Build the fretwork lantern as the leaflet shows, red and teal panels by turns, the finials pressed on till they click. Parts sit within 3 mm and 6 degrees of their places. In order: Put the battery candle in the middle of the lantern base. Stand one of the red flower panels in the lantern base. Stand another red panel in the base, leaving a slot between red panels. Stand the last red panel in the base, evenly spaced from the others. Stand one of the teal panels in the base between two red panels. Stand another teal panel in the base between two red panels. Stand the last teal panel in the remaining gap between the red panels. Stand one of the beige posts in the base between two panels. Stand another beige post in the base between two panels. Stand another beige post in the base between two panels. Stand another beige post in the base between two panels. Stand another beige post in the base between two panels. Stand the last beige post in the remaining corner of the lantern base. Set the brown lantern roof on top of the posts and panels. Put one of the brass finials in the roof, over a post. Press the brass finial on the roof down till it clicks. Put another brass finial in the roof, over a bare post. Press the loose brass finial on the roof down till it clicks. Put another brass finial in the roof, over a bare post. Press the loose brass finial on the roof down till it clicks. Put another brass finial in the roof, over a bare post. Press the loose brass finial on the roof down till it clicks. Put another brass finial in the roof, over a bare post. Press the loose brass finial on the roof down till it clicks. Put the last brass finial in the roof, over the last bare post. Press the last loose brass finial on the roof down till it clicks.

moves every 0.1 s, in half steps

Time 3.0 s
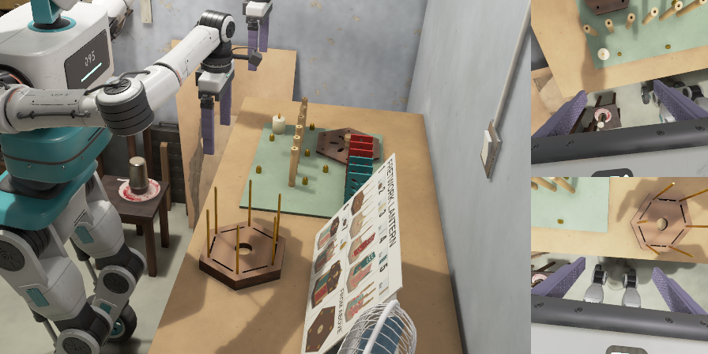C535 R481681546500600500479500402128e446628482 L504674647500600500479500402128e436605678

hold
R495500491500502500500
R487500477500504500500
R473500457500510500500
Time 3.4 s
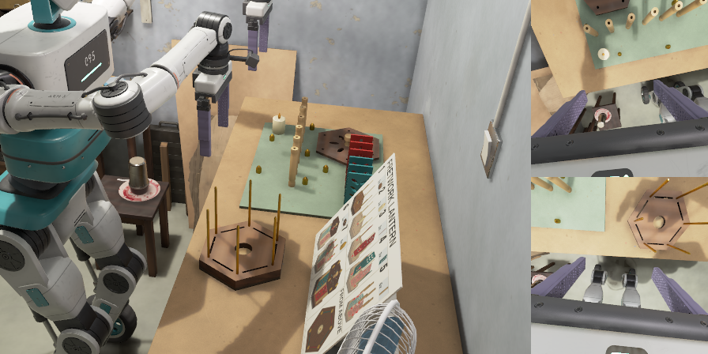C535 R480681544500600500478500402128e445628479 L504674647500600500479500402128e436605678

R459500432500514500500
R449500417500516500500
R445500412501518502500
R445500412499520503500
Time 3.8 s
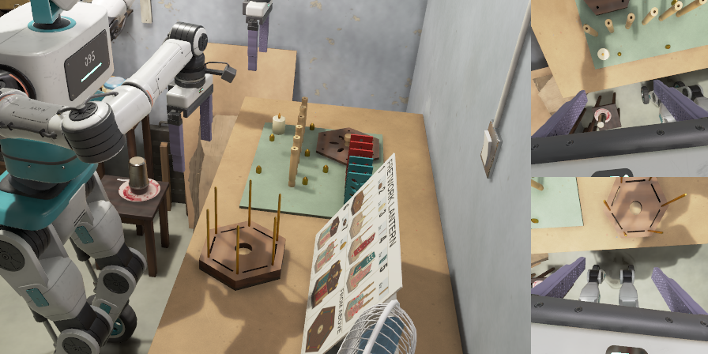C535 R468681525501600500464501407128e436630461 L504674647500600500479500402128e436605678

R444500410499520503500
R444500410499518503500
R444500410499518503500
R444498410499518503500e417504429
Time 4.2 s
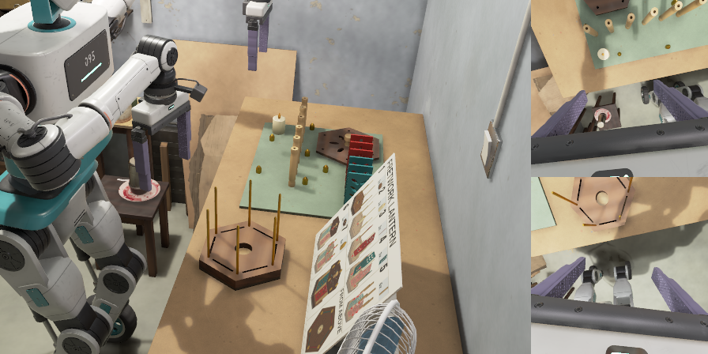C535 R455681506501600500451500413128e421632444 L504674647500600500479500402128e436605678

R444500410501520502500
R444500410500520500500
R444500410499518503500
R448498415499516503500
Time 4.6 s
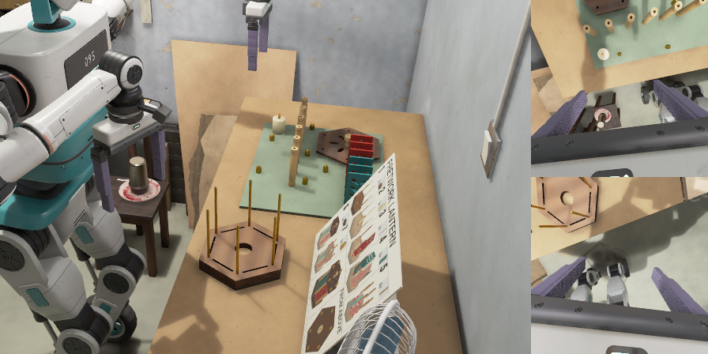C535 R443681487501600501439501420128e399634432 L504674647500600500479500402128e436605678

R454500425499516503500
R466500445498512501500
R478500465498508501500
R489500483
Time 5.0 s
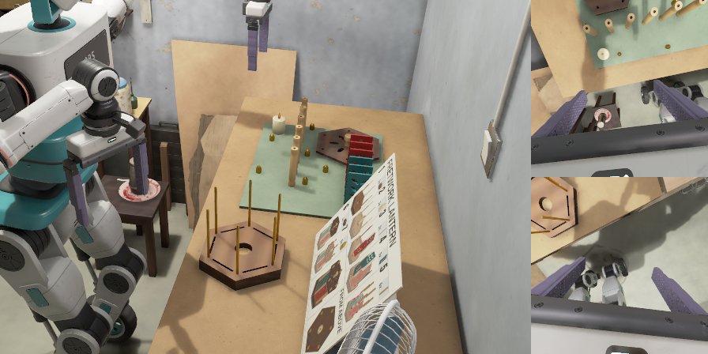C535 R436681476501600500433501426128e384637427 L504674647500600500479500402128e436605678

R497500493
hold
hold
hold
hold
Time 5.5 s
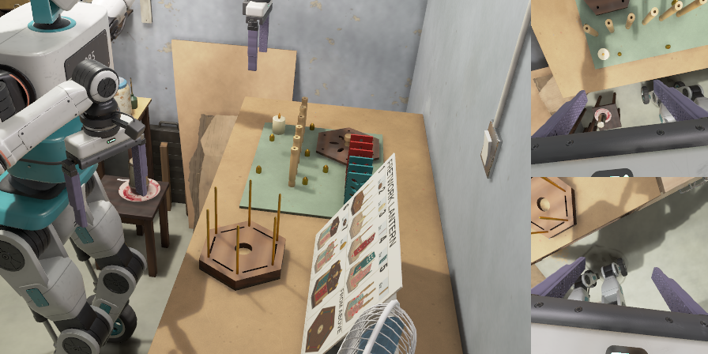C535 R436681476500600500433500426128e383637427 L504674647500600500479500402128e436605678

L500498504
L497496510500498500500
L494494517502496499500
L490494523502494499500e482498509
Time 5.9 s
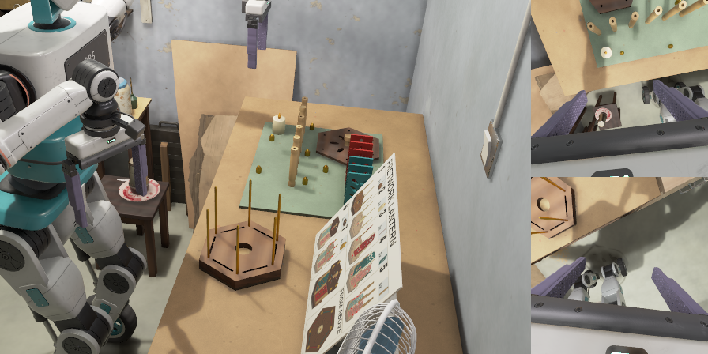C535 R436681476500600500433500426128e383637427 L503673649500600501481501402128e434605679

L487492528499492498500e478498510
L486490531499490498500e475500514
L482490537502490499500e474502516
L479492540502490499500e470504518
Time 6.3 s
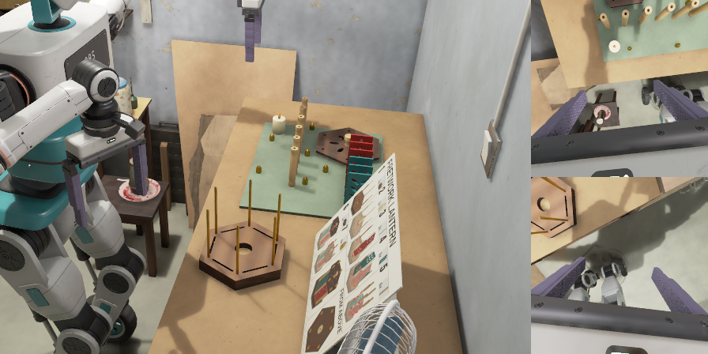C535 R436681476500600500433500426128e383637427 L500672656501600501487501401128e429605682

L476492543499488498500e467508519
L473494542499488498500e465512520
L471498541498488501500e465514520
L468502540498488501500e465518520
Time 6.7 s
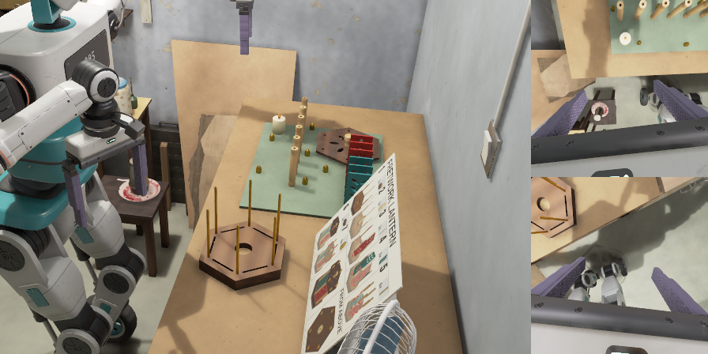C535 R436681476500600500433500426128e383637427 L495670665503600500496500400128e421608687

L467506536496488501500e465522522
L467508532494488502500e467526521
L468512527494488502500e469530520
L469518520494490502500
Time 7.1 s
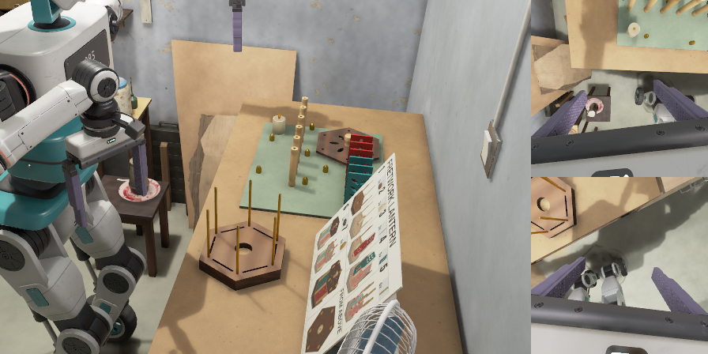C535 R436681476500600500433500426128e383637427 L487673673502600495507495400128e414614693

L470520511493494503500
L472522504493496503500e482542515
L478524498493496503500e489548515
L482526492493500505500e496546512
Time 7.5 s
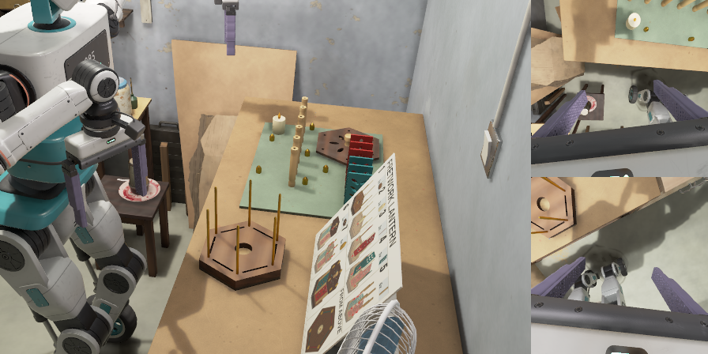C535 R436681476500600500433500426128e383637427 L482678673501599489510489401128e409624696

L486524486493502505500e504544509
L490524478493504505500e507546508
L496520472494506502500e515544505
L499516470494508502500e519542504
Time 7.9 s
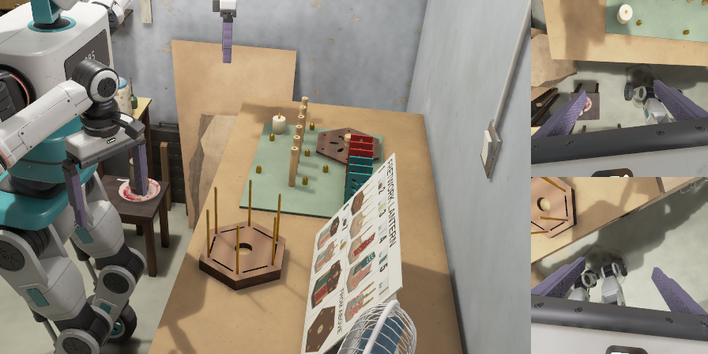C535 R436681476500600500433500426128e383637427 L480682669498599485507485401128e410633698

L502512467496508501500e522538502
L504510466499510503500e525528499
L506506466501512502500e528524496
L507502467502512499500
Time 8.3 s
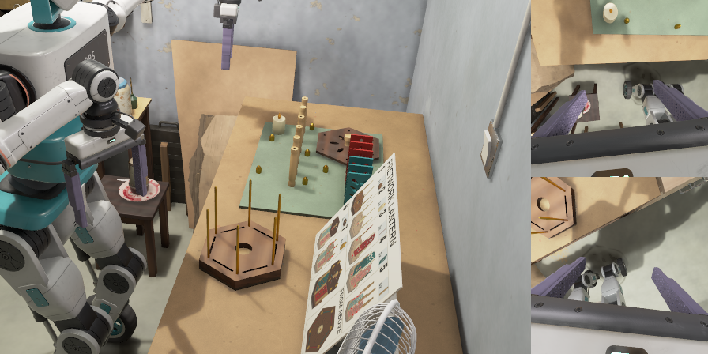C535 R436681476500600500433500426128e383637427 L481684661496599484499484401128e416640698

L509496469504512499500
L510492470504512499500e531512492
L509492473506510498500e531508492
L508492476507510497500
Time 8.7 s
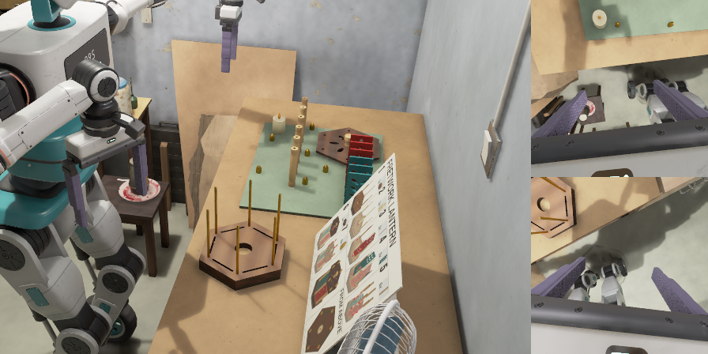C535 R436681476500600500433500426128e383637427 L482683655496599488490488401128e422643696

L509490479507510497500
L511486483507510497500
L510486486507508497500
L506488487507506497500
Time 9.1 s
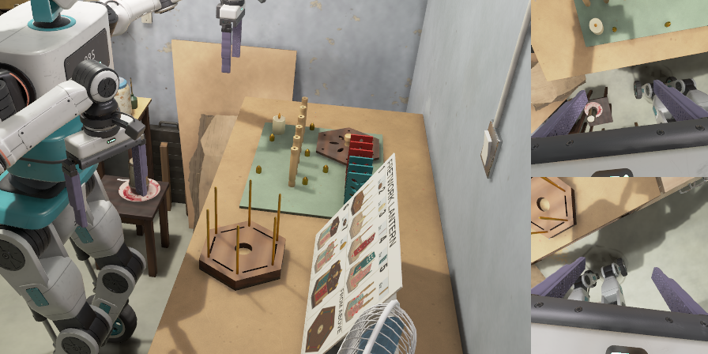C535 R436681476500600500433500426128e383637427 L484680651498600494483494402128e429646693

L505488490507506497500
L505488492506506498500
L504490494506504498500
L503494497504502499500
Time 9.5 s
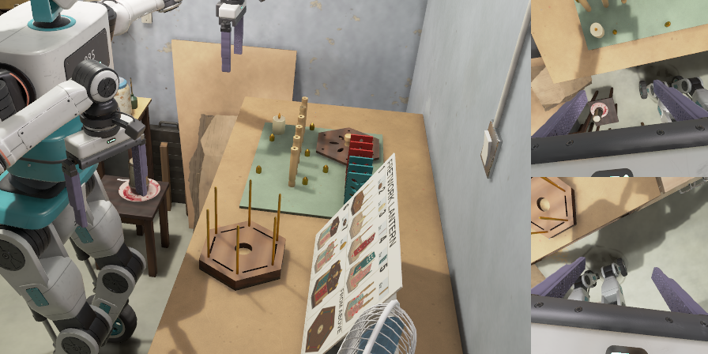C535 R436681476500600500433500426128e383637427 L485677649500600499480499402128e432644692

L501496497502502499500
L501498497
hold
Le495480504
Le495480504
Le495480504
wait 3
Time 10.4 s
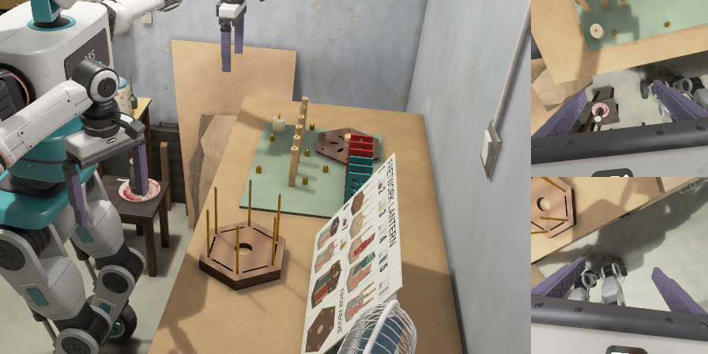C535 R436681476500600500433500426128e383637427 L485677649500600499479499402128e433644691

B500500494
B500500482
B500500469
R497500499 L501500497e501494502 B500500458
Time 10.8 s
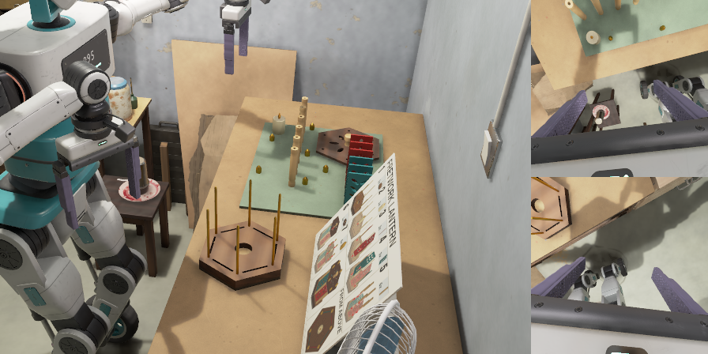C535 R432681474500600500431500428128e376637427 L488677645500600499476499403128e439644688

R497500499 L501500497e499492503 B500500449
Le499496503 B500500440
B500500432
R499500498 L501500497 B500500427
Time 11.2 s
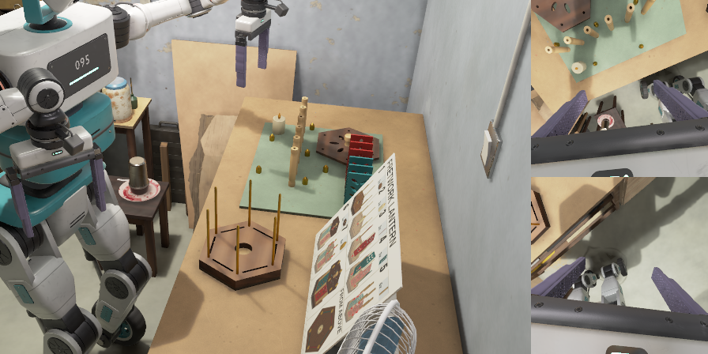C535 R413681464500600500418500443128e351637429 L502677621500600499457499409128e460643675

B500500425
B500500424
B500500425
B500500428
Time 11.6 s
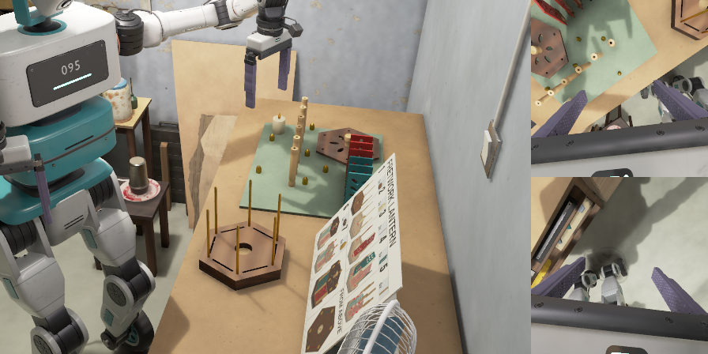C535 R389681457500600500407500463128e320637437 L511677590499600500438499422128e483643651

B500500434
B500500442
B500500451
L501500502 B500500461
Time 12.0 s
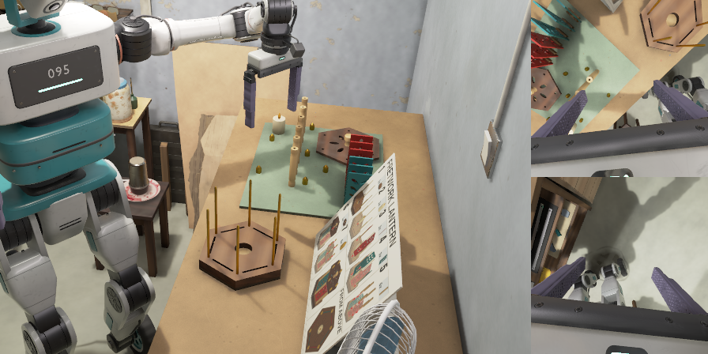C535 R369681456500600500402500480128e298637449 L513677565499600500425500434128e496643630

R503500501 B500500472
L499500503 B500500485
L500500504e498506501
Le498506501
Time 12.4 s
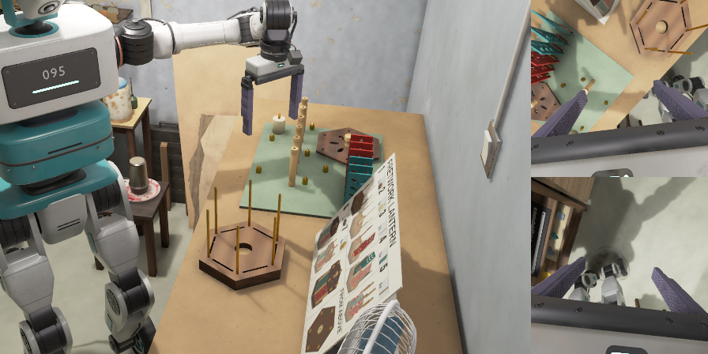C535 R363681457500600500401500486128e292637453 L513677557500600500421500438128e500643624

hold
hold
hold
hold
B503500500
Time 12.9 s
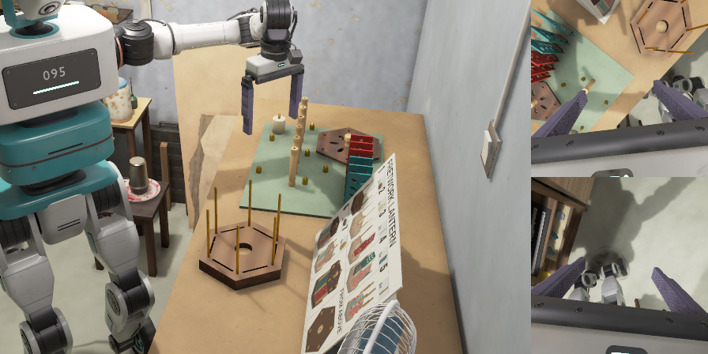C535 R363681457500600500401500486128e292637453 L513677558500600500421499438128e500643624

B514500498
B530500496
B544500495
B552500494
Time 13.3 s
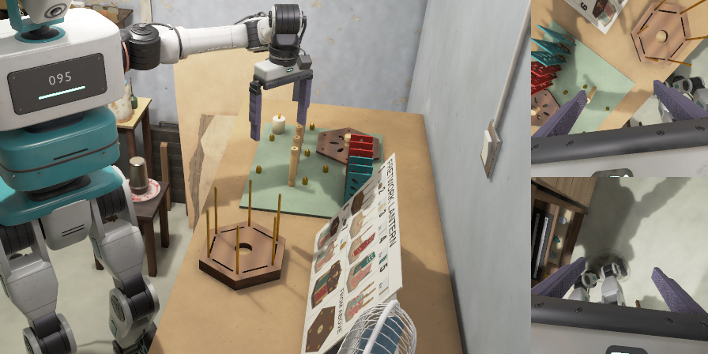C535 R367681452500600500401500486128e296637448 L517677552500600499421499439128e504644618

B492500501
B487500501
hold
hold
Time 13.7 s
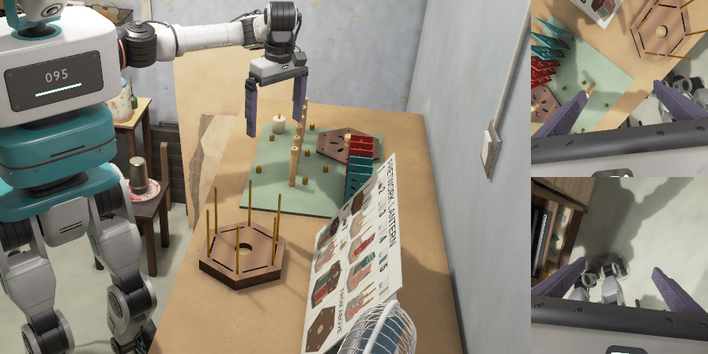C535 R365680455500600500401500486128e294637451 L514677555500600499421499439128e502643621

hold
hold
hold
hold
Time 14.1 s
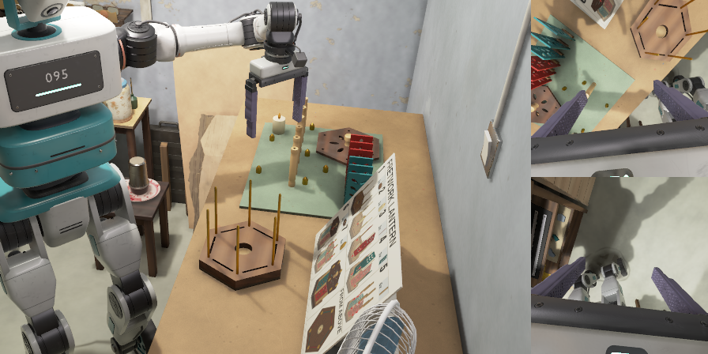C535 R365681454500600500401500486128e294637451 L515677555500600500421499439128e502643621

hold
hold
hold
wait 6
R500504500 L500504500
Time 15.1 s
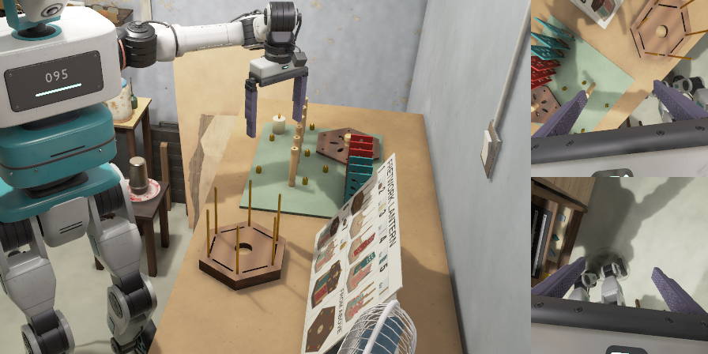C535 R365681454500600500401500486128e294637451 L515677555500600500421499439128e502643621

R500516500e500516500 L500516500e500516500
R500530500e500532500 L500530500e500532500
R500544500e500544500 L500544500e500544500
R500552500e498548501 L500552500e499546503
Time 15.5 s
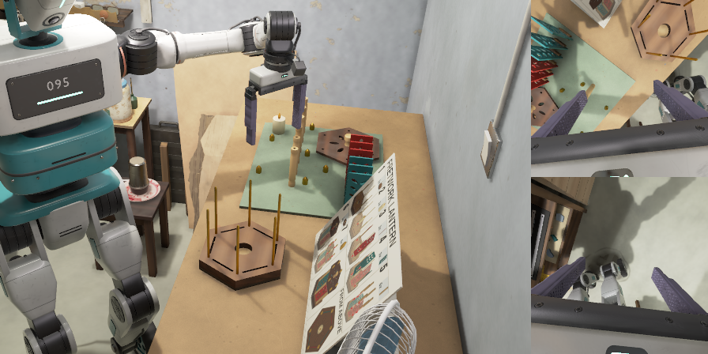C535 R365687454500600500401500486128e294643451 L515684555500600500421499439128e502649621

R500554500e498548501 L500554500e497546503
R500544500e500542500 L500544500e499542503
R500536500e500536500 L500536500e500538500
R500534500e500534500 L500534500e500534500
